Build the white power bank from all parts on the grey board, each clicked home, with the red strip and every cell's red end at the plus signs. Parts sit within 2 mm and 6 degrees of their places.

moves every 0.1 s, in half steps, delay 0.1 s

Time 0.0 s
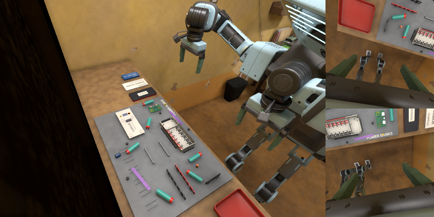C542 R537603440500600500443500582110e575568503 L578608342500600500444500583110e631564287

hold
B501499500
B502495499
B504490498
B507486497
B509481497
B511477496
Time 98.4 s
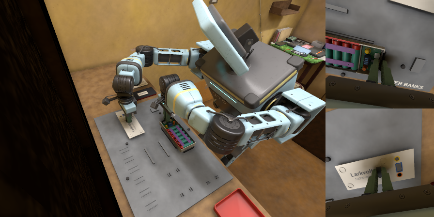C542 R465658401502600500449501586011e480610475 L512658403501600500449501586009e550600336

L498474494
L491458482500500500511
L472468446
L455488410
L446500392
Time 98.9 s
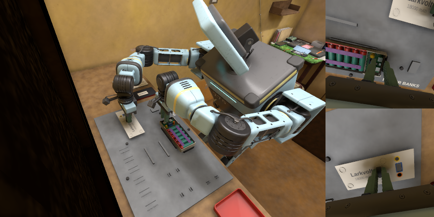C542 R465658401502600500449501586011e480610475 L508651395501600500449500586020e552597333

R500496500 L445500390
R503474500 L446500392
R512454496 L446502392
R549460481 L446502389
R590480468e502486480 L446500389
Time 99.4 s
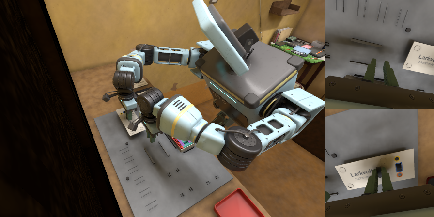C542 R468652400502600500450501586011e480608475 L493651365501600501449500586020e557600323

R611494462500500500500e503488472 L446500392
R615498461 L447502394
R611500462 L450502404
R609500463 L455502416
R603500465499500498500 L466504435
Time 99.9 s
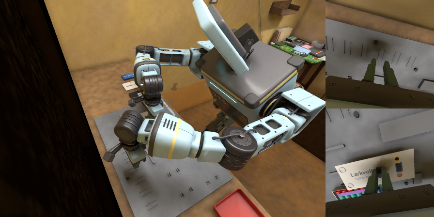C542 R497650390501600500449500586011e481605465 L479651337501600501449500586020e555602325

R597500468e515490442 L479508458
R577504474 L488508479
R550508482
R523506494
R507504499
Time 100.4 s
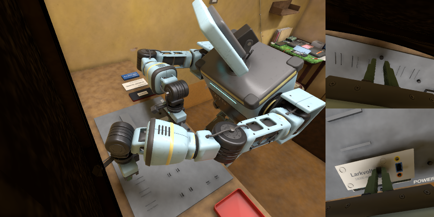C542 R517651383502600500450501586011e484604452 L475652328500600500449500586020e551604332

hold
hold
R513502510505500496500 L497512503
R525506521508498494500 L494524505
R521508516 L494530505
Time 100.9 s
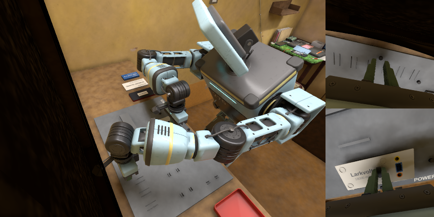C542 R520652385504600502449500586011e484605452 L474654329500600500449500586020e551605332

R512508508 L498528501
R505508503502500499500 L500522500
R501508502 L499514498
R500504497 L500510500
R499502496 L500506500501502502480
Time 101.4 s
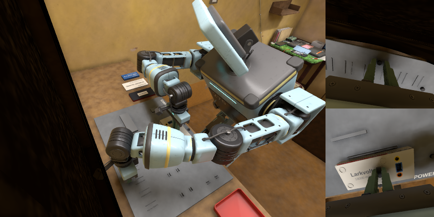C542 R522654387505600504449499586011e484606452 L474660329500600500449500586020e551608333

R499504496498500501500
R499504498495500504500 L500500500500500500500
R498506501495500504500
R500506500497500503500
R500506500
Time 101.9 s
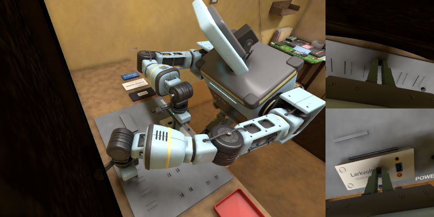C542 R522654386502600501449500586011e484606452 L474660329500600500449500586010e551608332

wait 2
R500498500
R498492501
R491490495
R482490491
R480490488
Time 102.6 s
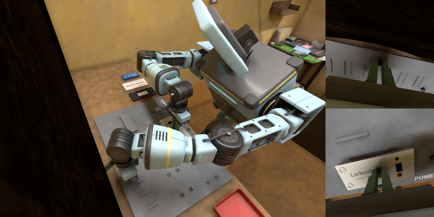C542 R521653386502600501449500586011e484606452 L474660329500600500449500586011e551608332

R480492488
R487496493
R495498497498500501500
hold
hold
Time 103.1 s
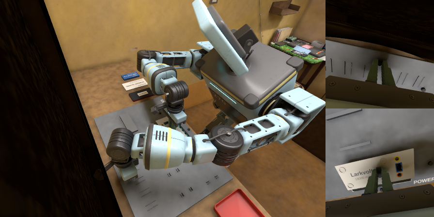C542 R517652383502600501449501586011e484605452 L474660329500600500449500586011e551608332

R516502510505500496500
R531504519508500494500e502498496
R525506515e502494499
R513508507
R505510503502500499500
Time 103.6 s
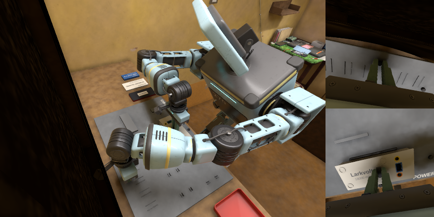C542 R521652386504600504449499586011e484605452 L474660329500600500449500586011e551608332

R501508502
R499504498
R499500496
R499502496498500501500
R500504497495500504500
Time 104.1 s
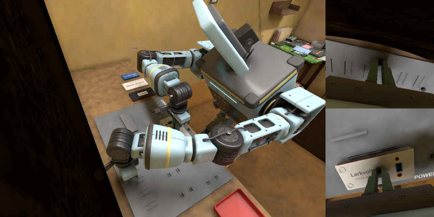C542 R522654386504600504449499586011e485605451 L474660329500600500449500586011e551608332

R500504500495500504500
R500504500495500504500
R500504500
hold
hold
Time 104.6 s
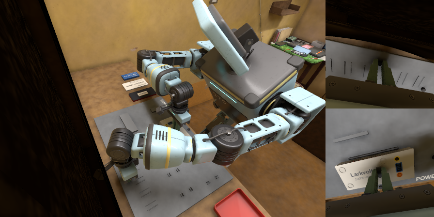C542 R522654386502600500449500586011e484606452 L474660329500600500449500586011e551608332

R500514500
R501524502
R501524502
hold
hold
hold
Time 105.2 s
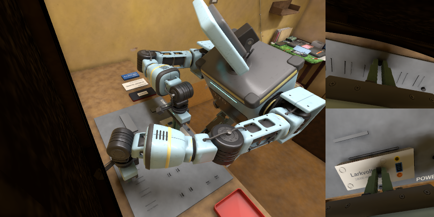C542 R522655386501600500449501586011e484606452 L474660329500600500449500586011e551608332

R501528502
R500532500
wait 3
R501536502
R501540502
hold
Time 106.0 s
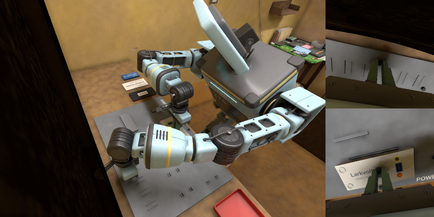C542 R522655386501600499449501586011e484606452 L474660329500600500449500586011e551608332

hold
R500520500
R500504500502500496500
R500500500
R498500501
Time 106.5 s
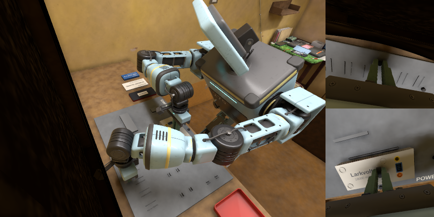C542 R522655386502600500449501586011e484606452 L474660329500600500449500586011e551608332

R498502501500500500500
hold
R500502500
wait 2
R500502500501500502500
R500504500500500503500
hold
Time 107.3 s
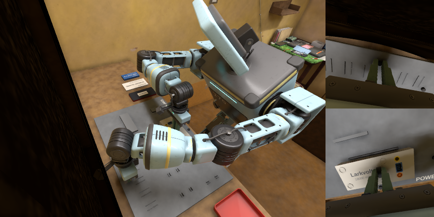C542 R522655386501600500449500586011e484606452 L474660329500600500449500586011e551608332

R500504500
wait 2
R500516500
R500526500
R500526500
hold
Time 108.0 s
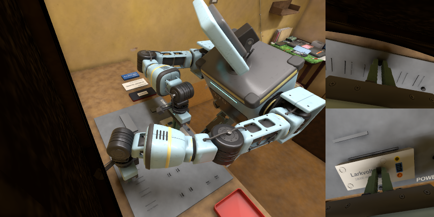C542 R522655386500600500449500586011e484606452 L474660329500600500449500586011e551608332

hold
hold
R500512500
R500502500500500500510
R500500500500500500506
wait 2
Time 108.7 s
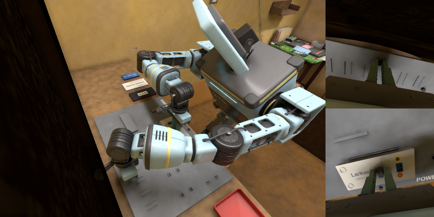C542 R522655386500600500449500586017e484606452 L474660329500600500449500586011e551608332

R500496500 L500496500
R498480504500496500500 L500474500
R493464511500490500503 L504452502
R486472524500478500500 L520452512
R479488538500466500500 L536464522
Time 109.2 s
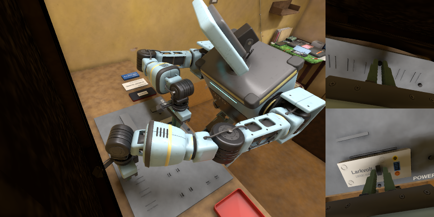C542 R521651387500600500446501584020e484604453 L474655329500600500449499586011e551605332

R476498543502462499500 L545474528
R474500547502458499500e489502553 L557482536
R472500551500452500500 L569494544
R470500555500448500500 L576500549e547486447
R464500563501442502500 L587500556
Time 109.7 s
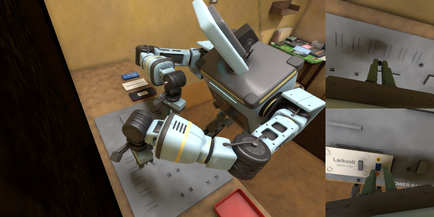C542 R515649399501600499419501558020e481605467 L488649338500600500449500586011e562601316

R460500568501438502500 L597500563
R462500564502440499500 L603498566
R470502555502448499500 L603498566500500500500
R481510536500464500500 L603500566e529488479
R490514519500480500500 L601502565502500499500e525488483
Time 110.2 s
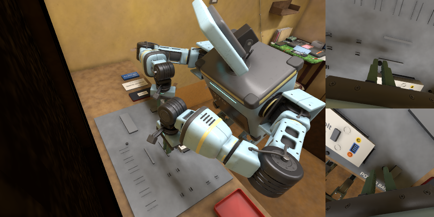C542 R505650416501600500400501509020e480609487 L514648355499600499449500586011e574598305

R495510509 L595502560e514492491
R498504501501498502500 L581502553e507490497
R500502500 L557510539
L530516522
L512514508
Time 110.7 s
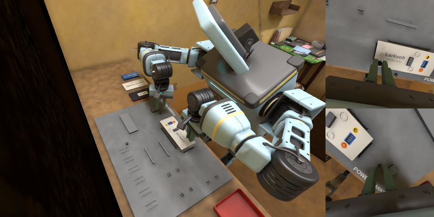C542 R504652418501600500400501499020e481610490 L537649369499600500449500586011e578595303

L503504503
hold
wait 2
R500502500 L499502498
R502516499 L502508499502500499500
R502528499 L503516497500498497500
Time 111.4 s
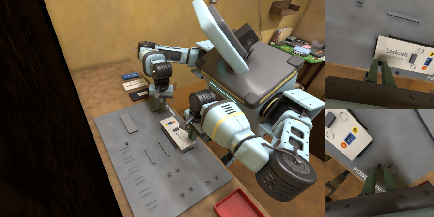C542 R503652418501600500400501499020e481610490 L539651370500600500449500586011e577596303

R502532499 L502516499
R501530502 L500510500
R501524502 L500506500
R500516500 L500506500
R499508498 L500510500
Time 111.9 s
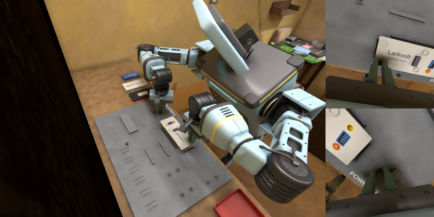C542 R504659418501600500400501499020e481614491 L539654370501600500448500586011e577598303

R500504500 L500512500
L500512500
hold
R500502500502500499480
hold
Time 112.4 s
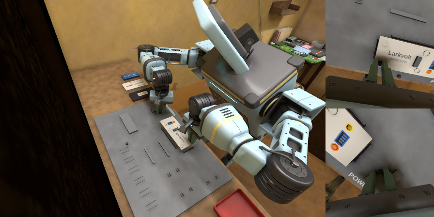C542 R504660418501600500400501499020e481615491 L539655370501600500448500586011e577599303

R499500498
hold
hold
hold
L500506500
L500500500502500499510
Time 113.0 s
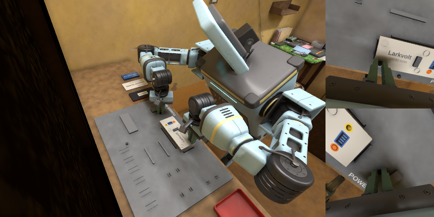C542 R504660418501600501400501499011e481615490 L539655370501600500448500586011e577599303

L500500500500500500505
hold
hold
L500496500
L492480499500496500500
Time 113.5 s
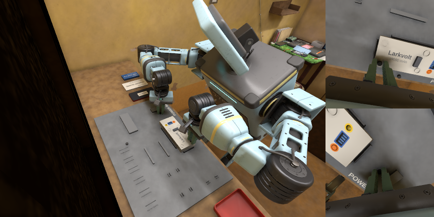C542 R504660418501600501400501499011e481615490 L539655370501600500448500586016e577599303

L479466499502486499504
L448474499503466500500
R500496500 L415492497504446502500e472492525
R498476501e500482500 L399500497504436502500e465494533
R502454496e499468493 L397500496504434502500e462496539
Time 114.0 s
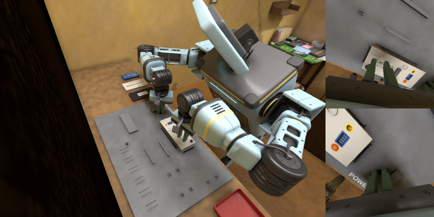C542 R504660418502600501400502499011e480615490 L525650369500600503425498566020e573596306

R523446474498506501500 L397500496506432501500
R544454449500512500500 L395502495506432501500
R559472427500516500500 L394502496506432501500
R568492416500518500500 L394502496506432501500
R568500419500518500500e513484392 L397500496506434498500
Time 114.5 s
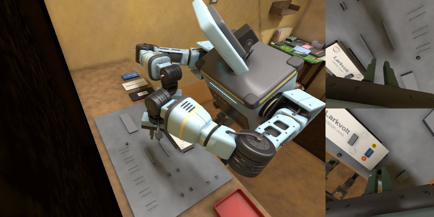C542 R514649406501600501400501509011e480607476 L496650368498600507400497508020e562597318

R560502428499516498500e517488409 L397500496506434498500
R541508452499512498500e513498440 L405502497504440499500
R523516474e508506468 L418504497504448499500
R510514490498502501500 L442508498503462500500
L466516499503478500500
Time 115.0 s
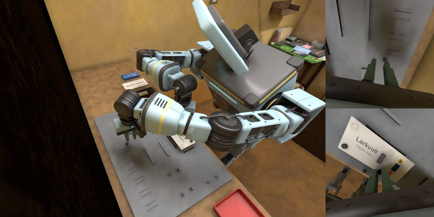C542 R526651392501600501402501520011e483606455 L472650367496599510411501455020e549600339

L484514500501490502500
L494506499
hold
L500500500500500500500
hold
L498502501
R498504501 L497512503
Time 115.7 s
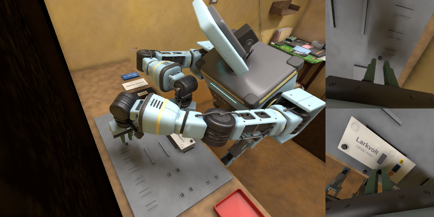C542 R526651392501600501402500520011e483606455 L468652367495599511414501449020e547602344

R497510503502500499500 L498526504500500503500
R497512503 L498532504
R497510500 L498532501
R500506500 L497524503
R500506500 L500516503
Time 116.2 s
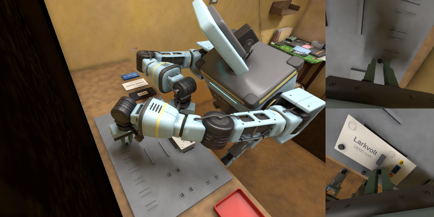C542 R525653392501600501402501520011e483607455 L468658368493599511414500449020e547605344

R500508500 L501510502
R500512500 L500506500
R500512500
hold
L498500501500500500480
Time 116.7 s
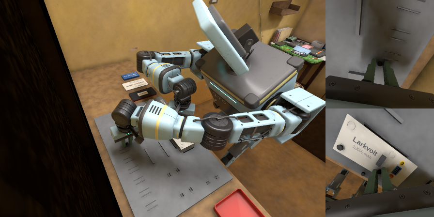C542 R525654392501600501402501520011e483608455 L468660368493599510414500449020e546607344

hold
L500500500
hold
hold
hold
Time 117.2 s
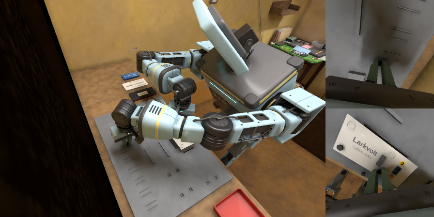C542 R525654392501600501402501520011e483608455 L468660368493599510414500449010e546607344

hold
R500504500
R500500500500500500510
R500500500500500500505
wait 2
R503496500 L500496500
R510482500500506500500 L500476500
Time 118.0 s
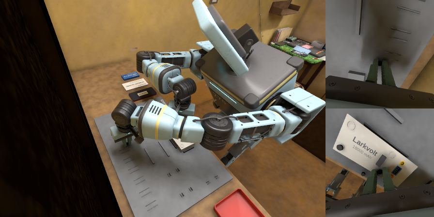C542 R525654392501600501402501520016e483608455 L468660368493599510414500449011e546606344

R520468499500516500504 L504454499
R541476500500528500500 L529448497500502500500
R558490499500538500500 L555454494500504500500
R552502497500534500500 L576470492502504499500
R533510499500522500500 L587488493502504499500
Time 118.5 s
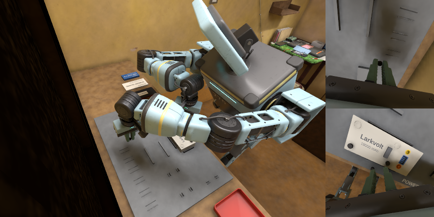C542 R534650392501600501408501539020e485604450 L474650368493599510413499450012e550600336

R518514501500512500500e504496492 L595500493500504500500e557480418
R508508501500506500500 L605500492500506500500
L613500491502506499500
L618500490502506499500
L615502492502506499500
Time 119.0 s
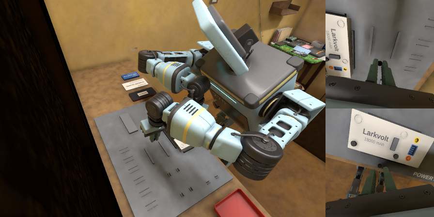C542 R539651392501600501413500549020e486603447 L501649366493599511411499454011e566595313

L607500493500506497500
L590504494500504497500
L560512495e537496475
L532518498500502500500e518502488
Le506504495
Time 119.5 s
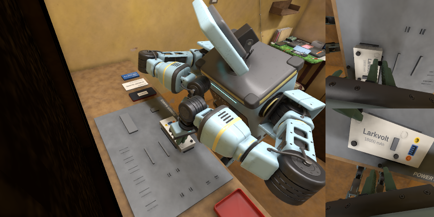C542 R539651392501600501413500549020e486603447 L526650364494599511410499457011e582594301

L503504500
hold
L500500500
R500504500 L500502500
R499518498 L502508499500500497500
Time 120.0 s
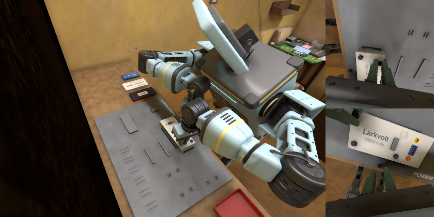C542 R539652392501600501413500549020e486603447 L528651364494599511409499458011e583595300

R499530498 L503514500
R500532500 L503512500
R500528500 L500508500
R500520500 L500506500
R500514500 L500508500
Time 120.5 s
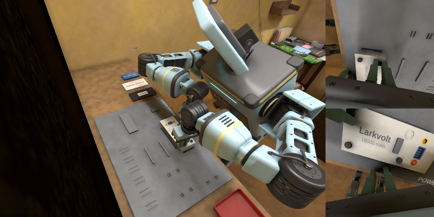C542 R538659392501600501413500549020e486607447 L528654364495599511409500458011e582596300

R500508500 L500512500
L500512500
hold
R500500500500500500480 L500510500
hold
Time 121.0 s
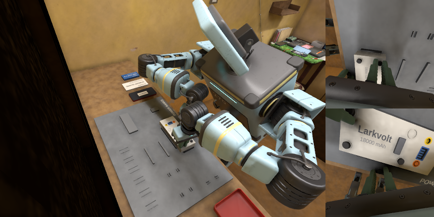C542 R539660392501600501413500549020e486609447 L528655364495599511409500458011e582597300

hold
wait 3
L500506500
L500500500500500500510
L500500500500500500505
R500496500 L500496500
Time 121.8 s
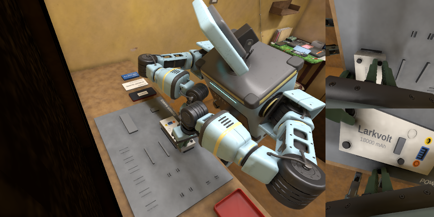C542 R539660392501600501413500549010e486609447 L528655364495599512409500458020e582597300

R500478500 L503476497
R496458498500504500500 L505454491499500498540
R483448495500518500500 L521442465496500498540
R467452491500538500500 L536440437493500498540e558470476
R453470487500554500500 L547450418492500496534e574480468
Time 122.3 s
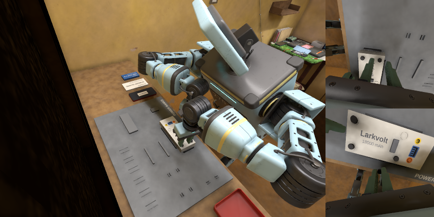C542 R537652392501600501416500554010e486604448 L530647360496599510409501458036e586593298

R445490486500564500500 L552464412491500495500e577492468
R439500485501566502500 L550476413491500495500e574498474
R439502485501566502500 L545482422492500496500e566500480
R445502486500562500500 L534496444495500497500
R454502488498552501500 L519506466496500498500
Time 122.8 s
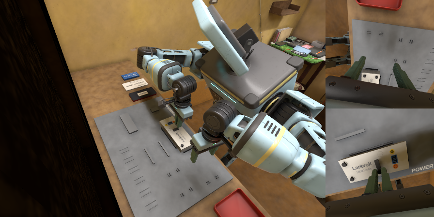C542 R522649388501600501460499591010e484601453 L543637338499600503409500458070e606591291

R468510492498536501500 L507508484497500497500
R482516497500520500500
R493512498
R499504498
hold
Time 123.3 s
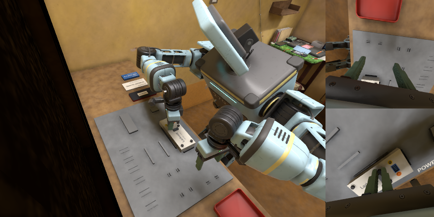C542 R515651386501600501488499599010e484603455 L546638333501600501409501458070e609592290

hold
R500506500e500494503
R500512503499502498500
R500512503
R500508500
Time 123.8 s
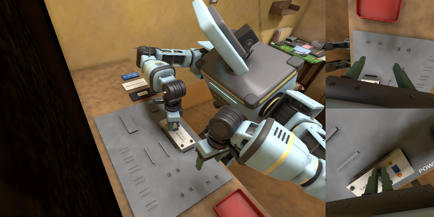C542 R515653386502600500489500599010e484602455 L546638333501600501409501458070e609592290

R500506500
R500506500
R500510500
R500514500
hold
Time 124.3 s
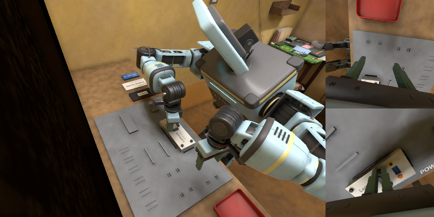C542 R515654386502600500489500599010e483603456 L546638334501600501409501458070e609592290

hold
R500506500
R500500500500500500510
R500500500500500500506
hold
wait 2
